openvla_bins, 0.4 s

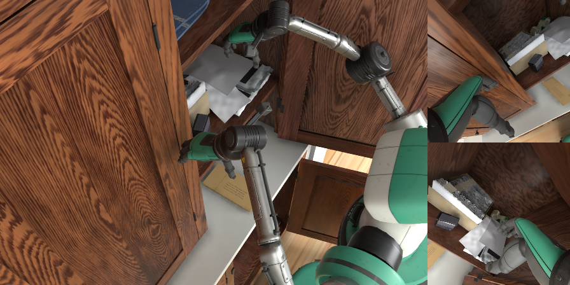R 82 -241 1194, 12 47 88, -83 -44 35, 75, tips 15 1 124, 21 91 126, 4 92 125, -12 92 122, -28 96 106. L -6 49 994, 6 58 81, 82 44 -37, 96, tips 15 12 123, 21 -106 124, 4 -106 125, -13 -107 122, -28 -104 102. Camera 1423, -6 -58 -81

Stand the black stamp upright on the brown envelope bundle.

87 187 139 169 104 139 158 128 130 128 128 126 128 128 125 128 128 124 128 129 122 131 128 128 128 128 128 128 255 128 128 128 128 128 128 128 128 128 128 128 128 128 128 128
